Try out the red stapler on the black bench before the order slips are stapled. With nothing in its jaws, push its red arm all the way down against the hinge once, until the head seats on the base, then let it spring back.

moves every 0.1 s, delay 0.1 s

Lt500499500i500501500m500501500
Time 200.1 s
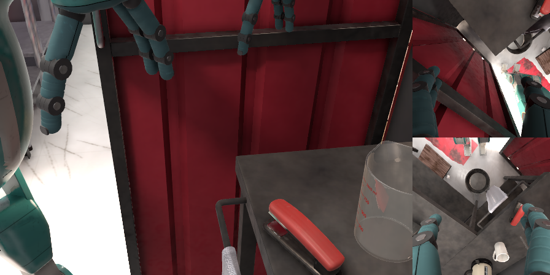C535 R477553345501600499561500579126t500425646i512574647m488574647e415507306 L529574438499600500439500420126t500575645i512426647m488426647e479524383

R498500497 L500501492t500491500i500509500m500509500
R494500493 L500502479t500488500i500512500m500512500
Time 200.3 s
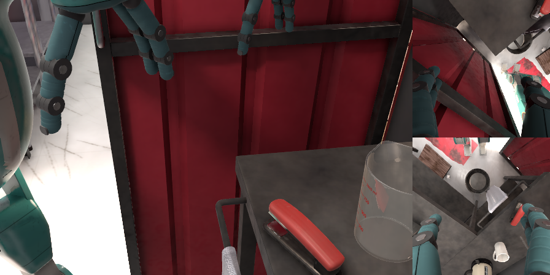C535 R477553345501600499561500579126t500425646i512574647m488574647e415507306 L529574438499600500439500420126t500574646i512427647m488427647e479524383

R492500489 L500502464t500489500i500511500m500511500
R491500488 L500503453t500492500i500511500m500511500
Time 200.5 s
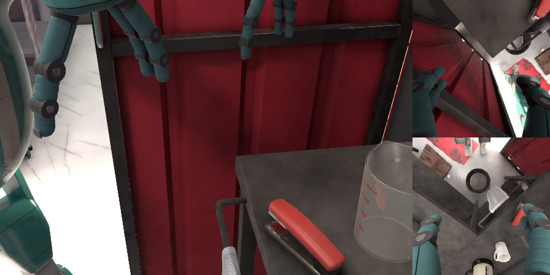C535 R475553343501600499561500579126t500425646i512574647m488574647e414508304 L529575432499600500439500420112t500565646i512436647m488436647e476525381

R492500489 L501505449t500493500i500511500m500511500
R492500490 L501506449t500494500i500511500m500511500
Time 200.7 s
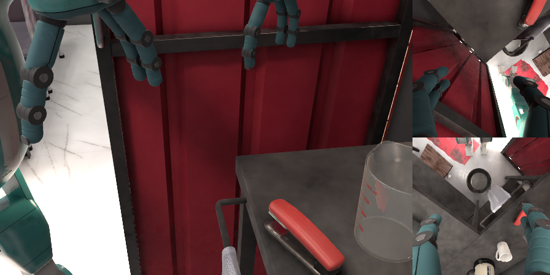C535 R473553340501600499561500579126t500425646i512574647m488574647e412508302 L529576421499600501439500420102t500561646i512442647m488442647e472527377

R492500489 L501507448t500494500i500511500m500511500e477504486
R491500489 L501508448t500494500i500511500m500511500
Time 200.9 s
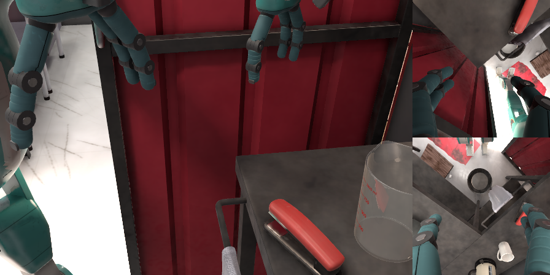C535 R472553338501600499561500579126t500425646i512574647m488574647e410508300 L530577410499600501439500420092t500557646i512448647m488448647e467529374

R491500489 L501509448499500499500t500493500i500511500m500511500
R492500489 L500512450t500492500i500511500m500511500
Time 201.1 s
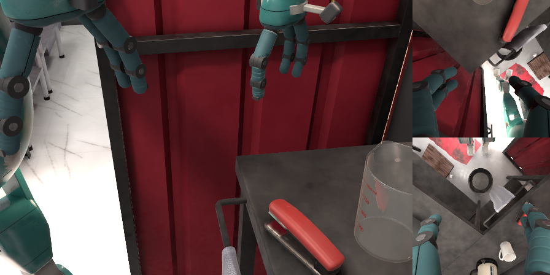C535 R470553336501600499561500579126t500425646i512574647m488574647e408508297 L530579398499600501439500420082t500554646i512455647m488455647e462529371

R494500492 L501514451t500491500i500512500m500512500
R497500496 L501518452t500491500i500512500m500512500
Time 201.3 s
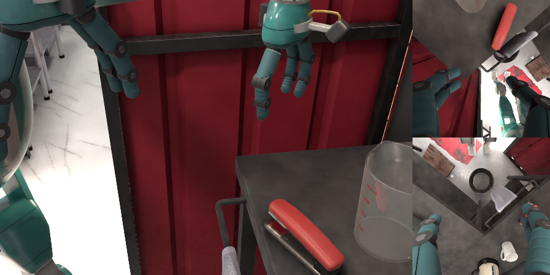C535 R468553333501600499561500579126t500425646i512574647m488574647e406508295 L530582388500600500439500420071t500549646i512461647m488461647e458531369

L500521460t500491500i500512500m500512500
L500520472t500491500i500513500m500513500
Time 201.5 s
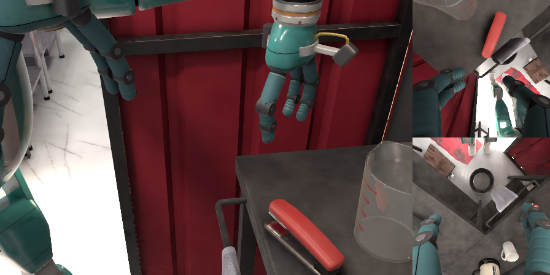C535 R468553333501600499561500579126t500425646i512574647m488574647e406508294 L530586377500600500439500420058t500543646i512468647m488468647e456534368

L501514485t500489500i500513500m500513500e498503499
Lt500488500i500513500m500513500
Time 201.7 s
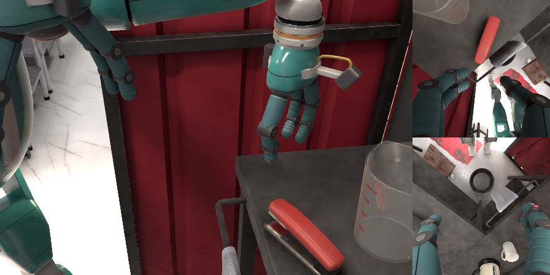C535 R468553333501600499561500579126t500425646i512574647m488574647e406508294 L530590372500600500439500420046t500538646i512475647m488475647e455536368

Lt500487499i500512499m500512499
Lt500487499i500506499m500506499
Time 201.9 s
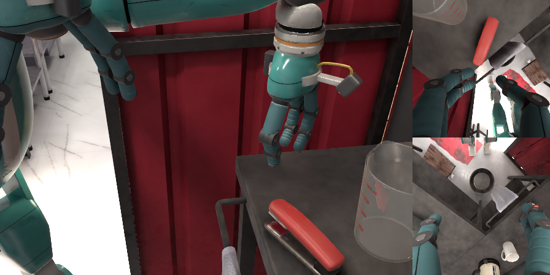C535 R468553333501600499561500579126t500425646i512574647m488574647e406508294 L530591372500600500439500420031t500531646i512483647m488483647e455536367

L500500500t500487500i500505500m500505500
Lt500488500i500502500m500502500
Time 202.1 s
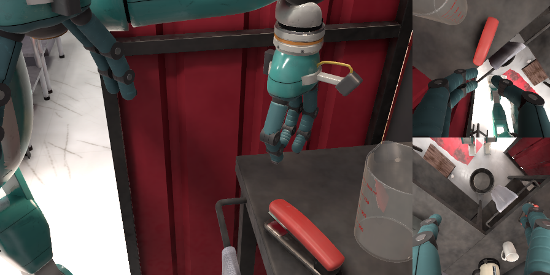C535 R468553333501600499561500579126t500425646i512574647m488574647e406508294 L530591372500600500439500420019t500523645i512487646m488487646e455536367

Lt500497499i500504499m500504499
Lt500499500i500501500m500501500
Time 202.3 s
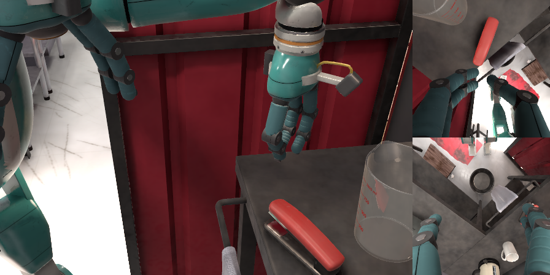C535 R468553333501600499561500579126t500425646i512574647m488574647e406508294 L530591372500600500439500420010t500516646i512488647m488488647e455536367

L501510499t500497499i500502499m500502499
L503524498t500489497i500506498m500506498
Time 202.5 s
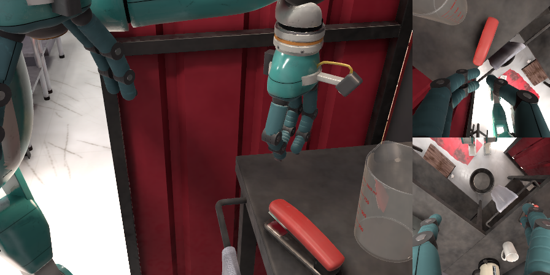C535 R468553333501600499561500579126t500425646i512574647m488574647e406508294 L530591372500600500439500420010t500517645i512490646m488490646e455536367

L504535497t500484493i500511495m500511495
L504538497t500499501i500498501m500498501
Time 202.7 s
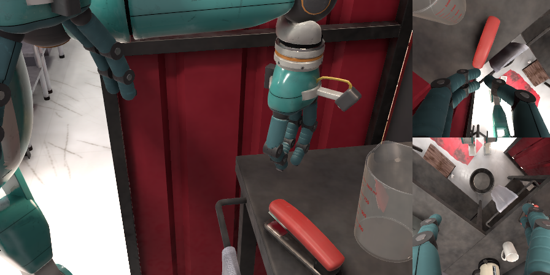C535 R468553333501600499561500579126t500425646i512574647m488574647e406508294 L531598371500600500439500420001t500510644i512492645m488492645e456539368

L503536498
L502531499
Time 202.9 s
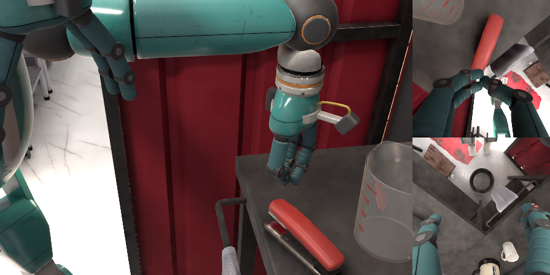C535 R468553333500600499561500579126t500425646i512574647m488574647e406508294 L532606371500600500440500420000t500507643i512494645m488494645e457543368

L501525500e501509502
L500520500
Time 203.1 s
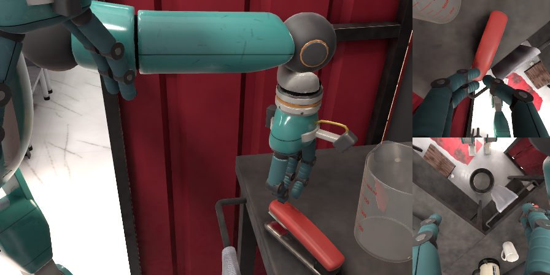C535 R468553333501600499561500579126t500425646i512574647m488574647e406508294 L532612371500600500439500420004t500511645i512490646m488490646e457547369

L499517500
L499516501
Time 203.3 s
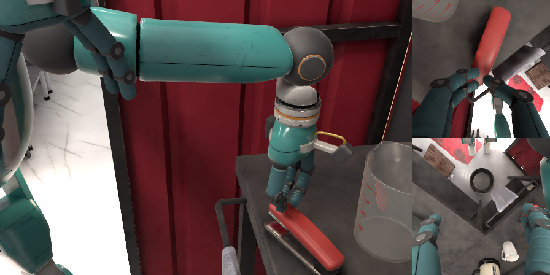C535 R468553333501600499561500579126t500425646i512574647m488574647e406508294 L532616371500600500439500420005t500512645i512489647m488489647e458548369

L499514502
L498516501
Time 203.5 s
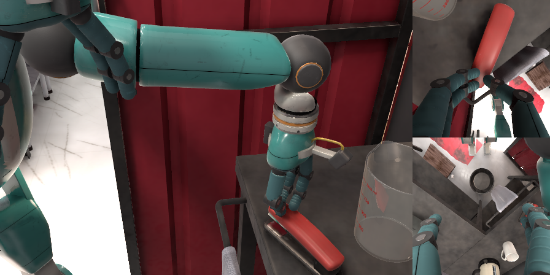C535 R467553333501600499561500579126t500425646i512574647m488574647e406508294 L532618371501600500440500420004t500512645i512490646m488490646e457549370

L498516500
L499516499i500498502
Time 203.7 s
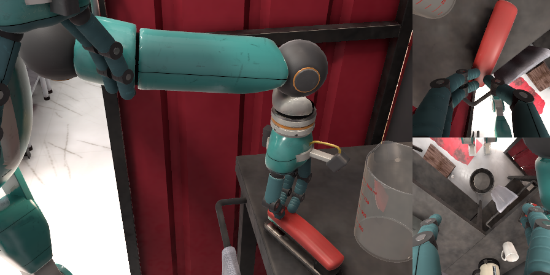C535 R467553333501600499561500579126t500425646i512574647m488574647e406508295 L532620372501600500440501420005t500512645i512490645m488489647e457550370

L499514499
hold
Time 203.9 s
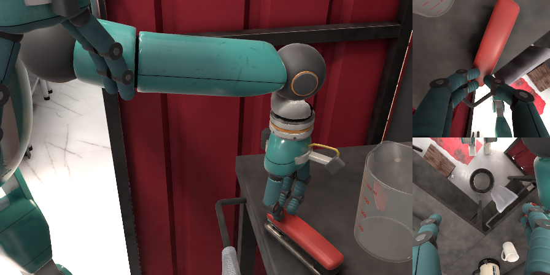C535 R467553333501600499561500579126t500425646i512574647m488574647e406508295 L531621372501600500440501420005t500512645i512490645m488489647e457551370

Li500497503
hold
Lt500502500i500494503m500497500
L500498498t500512500i500484503m500489500
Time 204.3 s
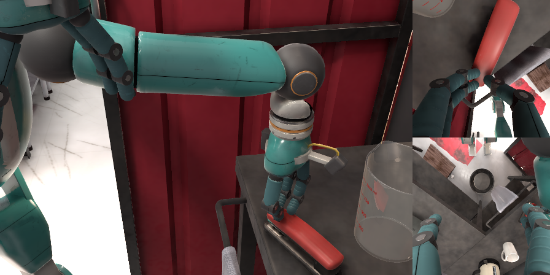C535 R467554333500600499561500579126t500425646i512574647m488574647e406509294 L531621372502600500440501420005t500512645i512490645m488489647e457551370

L499479498t500522500i500476503m500481500
L498461501t500529499i500464502m500478500e498479496
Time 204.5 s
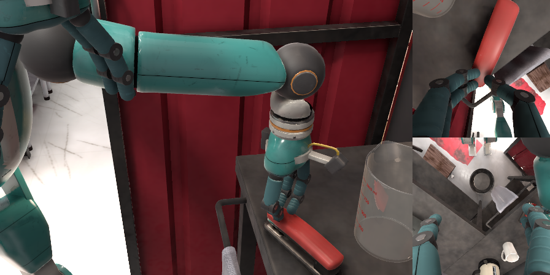C535 R467554333500600499561500579126t500425646i512574647m488574647e406509294 L532620371501600500440501420010t500515645i512490645m488487646e457551370

L498449506t500527499i500459498m500467500e499472496
L498444510t500525500i500470498m500469500e499471497
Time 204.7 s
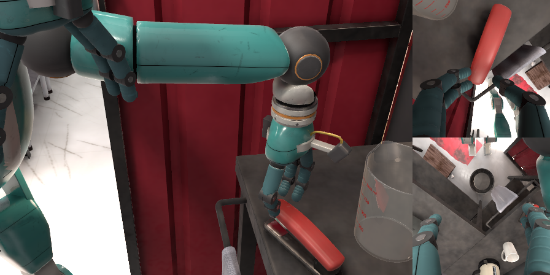C535 R468554333500600499561500579126t500425646i512574647m488574647e406509294 L531613371500600500439500420042t500531646i512471648m488474647e456547369

L496449513t500522501i500476499m500469500e498475498
L495458515t500526500i500480500m500477500
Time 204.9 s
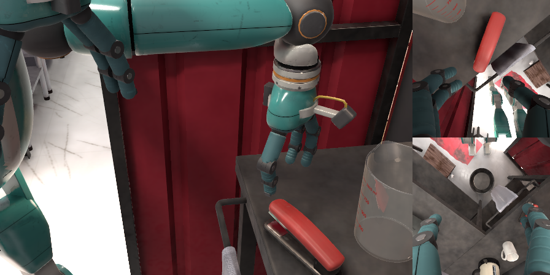C535 R468553333501600499561500579126t500425646i512574647m488574647e406508294 L531600373501600500439500420078t500547645i512448646m488455647e456541368

L495466517t500518500i500485500m500483500
L496480513t500511500i500491500m500490500
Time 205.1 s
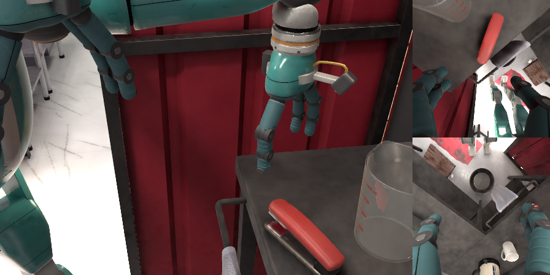C535 R468553333501600499561500579126t500425646i512574647m488574647e406508294 L530590376501600500439500420108t500562646i512435646m488438647e455536367

Lt500504500m500493499
L500500501t500504500
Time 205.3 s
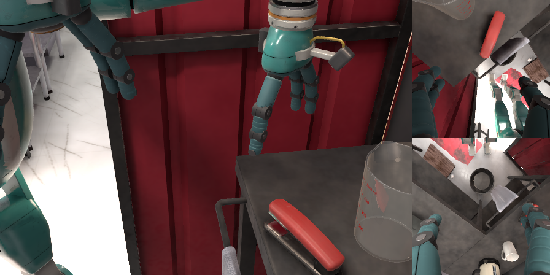C535 R468553333501600499561500579126t500425646i512574647m488574647e406508294 L529585380500600500439500420126t500572646i512427646m488430647e455534367

Lm500498500
hold
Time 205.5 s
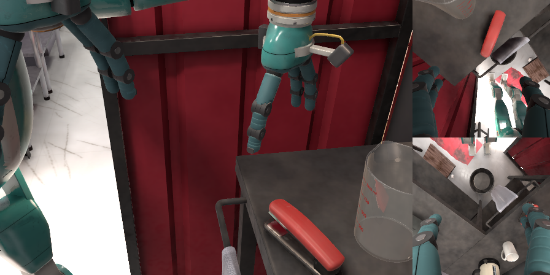C535 R468553333501600499561500579126t500425646i512574647m488574647e406508294 L529585380500600500439500420126t500574646i512426646m488427647e455534367

hold
hold
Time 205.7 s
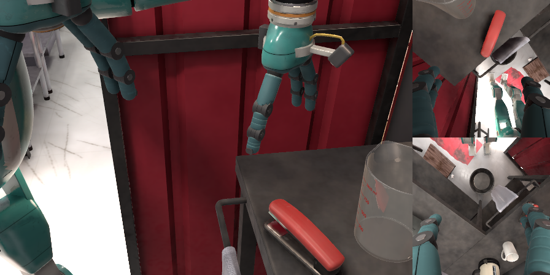C535 R468553333501600499561500579126t500425646i512574647m488574647e406508294 L529585380500600500439500420126t500576646i512426646m488426646e455534367

Lt500499500
hold
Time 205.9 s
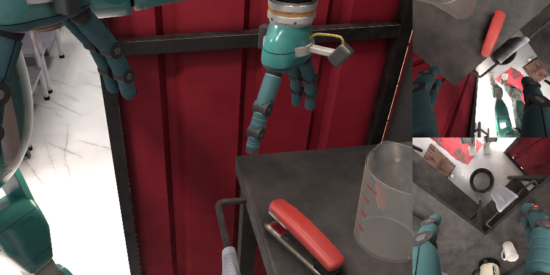C535 R468553333501600499561500579126t500425646i512574647m488574647e406508294 L529585380500600500439500420126t500576646i512426646m488426647e455534367

hold
hold
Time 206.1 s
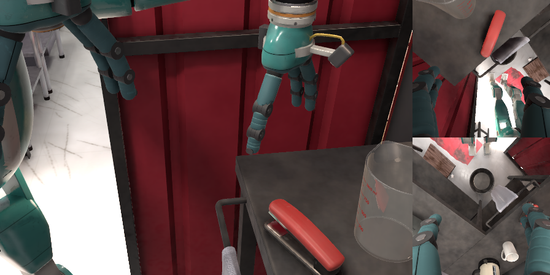C535 R468553333501600499561500579126t500425646i512574647m488574647e406508294 L529585380500600500439500420126t500575646i512426646m488426647e455534367

hold
hold
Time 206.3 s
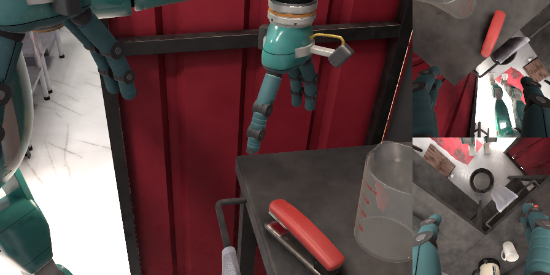C535 R468553333501600499561500579126t500425646i512574647m488574647e406508294 L529585380500600500439500420126t500575646i512426646m488426647e455534367

done
